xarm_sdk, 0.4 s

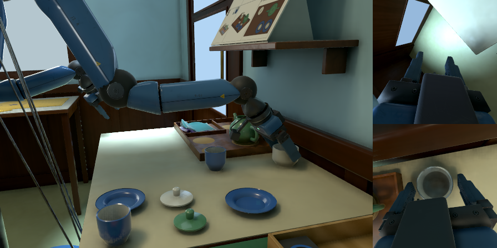R 582 -559 803, 53 -27 -81, -45 -89 0, 94. L 412 176 844, 55 0 -83, -83 0 -55, 50. Base. Camera -141 -984 1088, 63 74 -24, 76 -65 -3
right.set_servo_cartesian([582.0, -558.8, 802.6, -180.0, -36.1, -27.0])
right.set_gripper_position(850)
left.set_servo_cartesian([412.4, 175.6, 843.8, -146.5, 0.0, -89.7])
left.set_gripper_position(452)
base.move(0.0, 0.0, 0.0)

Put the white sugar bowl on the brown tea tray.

right.set_servo_cartesian([587.9, -561.6, 793.3, -180.0, -36.1, -27.0])
right.set_gripper_position(496)
left.set_servo_cartesian([412.3, 175.8, 843.8, -146.6, 0.0, -89.8])
